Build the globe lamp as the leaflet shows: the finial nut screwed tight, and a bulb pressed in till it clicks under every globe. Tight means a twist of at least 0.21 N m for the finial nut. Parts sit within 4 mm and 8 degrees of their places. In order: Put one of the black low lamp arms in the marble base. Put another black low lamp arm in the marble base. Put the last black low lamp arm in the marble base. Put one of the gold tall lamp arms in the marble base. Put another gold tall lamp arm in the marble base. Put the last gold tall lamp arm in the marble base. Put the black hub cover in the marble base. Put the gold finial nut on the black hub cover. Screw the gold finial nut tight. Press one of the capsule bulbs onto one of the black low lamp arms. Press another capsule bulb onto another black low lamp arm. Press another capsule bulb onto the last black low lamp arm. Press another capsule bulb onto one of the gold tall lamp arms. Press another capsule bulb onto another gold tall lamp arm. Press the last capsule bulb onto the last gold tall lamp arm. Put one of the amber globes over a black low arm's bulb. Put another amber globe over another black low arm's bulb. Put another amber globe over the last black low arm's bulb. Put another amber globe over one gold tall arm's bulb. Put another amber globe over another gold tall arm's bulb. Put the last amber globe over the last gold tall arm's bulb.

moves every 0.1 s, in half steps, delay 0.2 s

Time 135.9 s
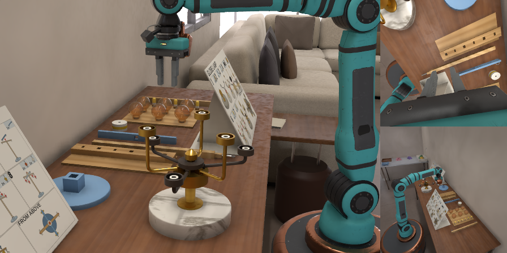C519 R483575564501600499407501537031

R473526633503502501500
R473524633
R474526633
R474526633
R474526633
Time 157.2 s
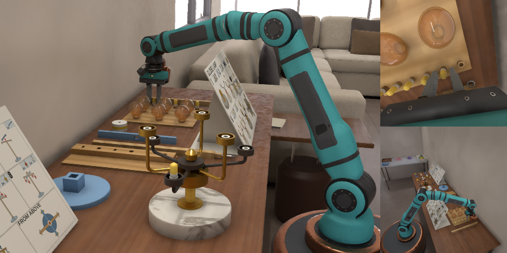C519 R464627702500600500405500533028

hold
R501498497
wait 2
R499476498
R501450496
R503414490
R508390480
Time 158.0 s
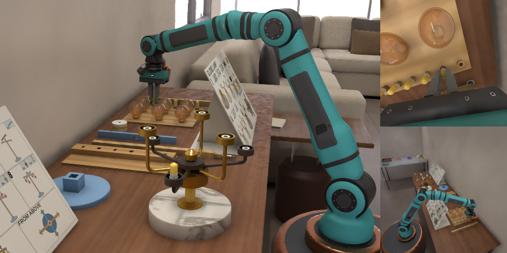C519 R463624702500600500405500533013

R513376464
R519374445
R523382426
R527392414
R532404402
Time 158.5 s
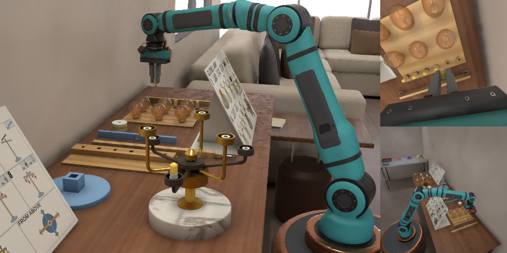C519 R466600694500600500406500533013

R535412395500498500500
R539424387
R540432383
R541440378
R541444377
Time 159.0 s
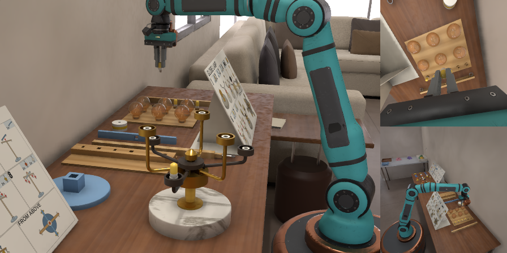C519 R473582672500600501405500532013

R542450374
R544454373
R543460371498498501500
R543464371
R543466370
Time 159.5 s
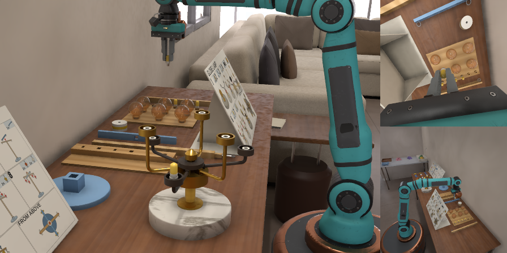C519 R482572645500600501405500532013

R543468370
R545470369
R544470370
R543470368
R543470368498498501500
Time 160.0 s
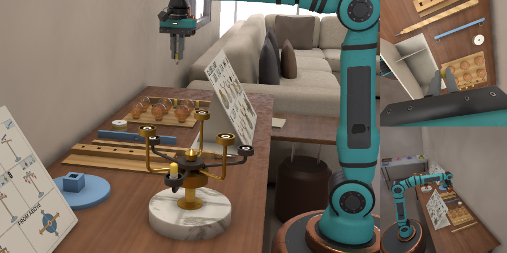C519 R491565617500600501405500531013

R543470368
R546470369
R544470370
R545470370
R544472368
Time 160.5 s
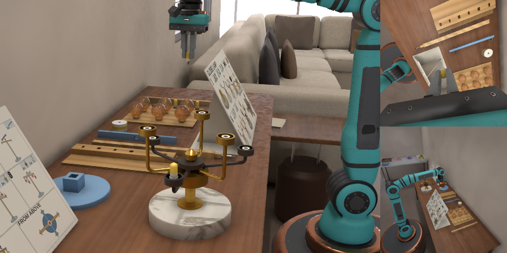C519 R500559589499600501405499530013

R544472368497498499500
R544472368
R542472369
R545472369
R545474369498498501500
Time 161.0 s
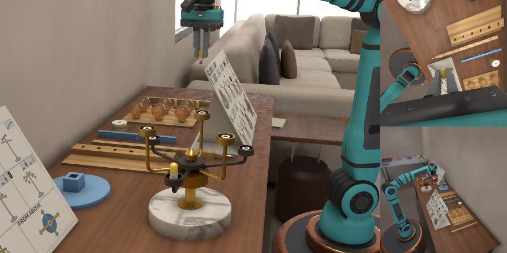C519 R509554561500600500405500530013

R544480367
R544486367
R545492367
R545498367
R545508367
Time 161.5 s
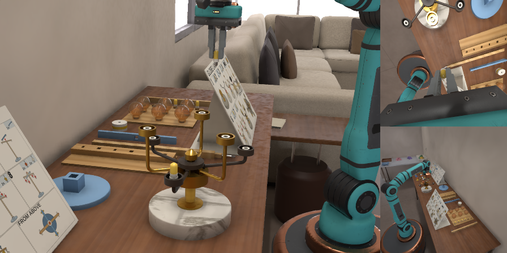C519 R518550533499600501404499529013

R543520368
R543536372
R540554379498498501500
R536574393
R532592407
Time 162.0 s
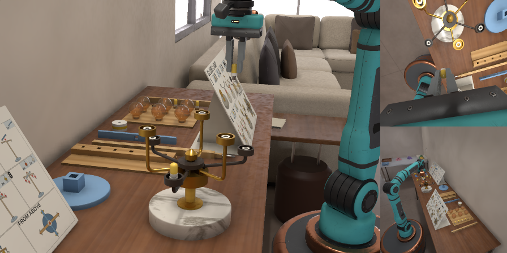C519 R527556505499600500404499529013

R524610428
R518618449
R512608469
R508584485
R505550494
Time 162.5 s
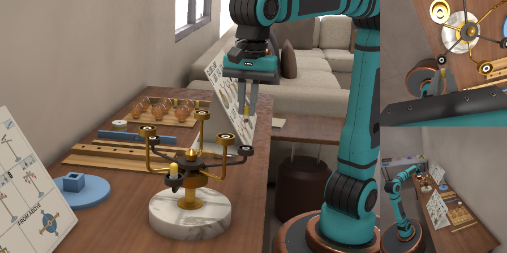C519 R532578490499600500404499528013

hold
hold
hold
hold
R502508501499500498500
R502518501
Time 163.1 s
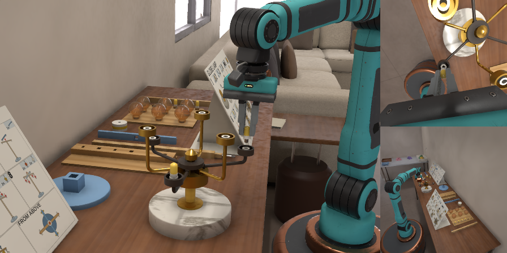C519 R532585490499600500404499528013

R501522502
R502518501
R502512501
R502510501
hold
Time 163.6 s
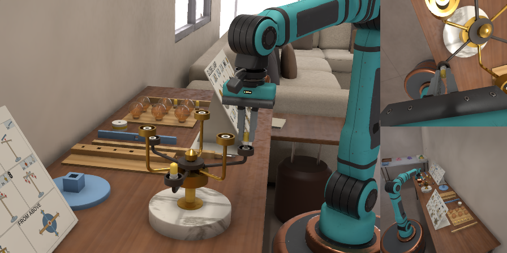C519 R532589490500600499404500528013

hold
hold
hold
R502504501
R502510501
R502514501
